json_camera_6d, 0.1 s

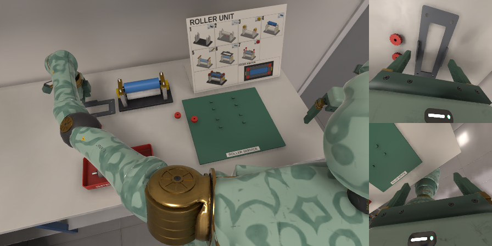R 424 -3 612, -1 53 85, 99 14 -8, 110. L -394 -77 843, -1 53 85, -22 -83 52, 95. Base. Camera 1584, 0 -53 -85
{"right": {"position": [0.424, -0.003, 0.612], "rotation": [0.160, -0.837, 0.524, 0.987, 0.140, -0.077], "gripper": 0.110}, "left": {"position": [-0.394, -0.077, 0.843], "rotation": [-0.975, 0.184, -0.123, -0.221, -0.826, 0.519], "gripper": 0.095}, "base": [0.000, 0.000, 0.000]}

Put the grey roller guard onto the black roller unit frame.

{"right": {"position": [0.424, -0.003, 0.612], "rotation": [0.160, -0.837, 0.524, 0.987, 0.140, -0.077], "gripper": 0.110}, "left": {"position": [-0.394, -0.075, 0.846], "rotation": [-0.975, 0.184, -0.124, -0.222, -0.826, 0.519], "gripper": 0.095}, "base": [0.000, 0.000, 0.000]}
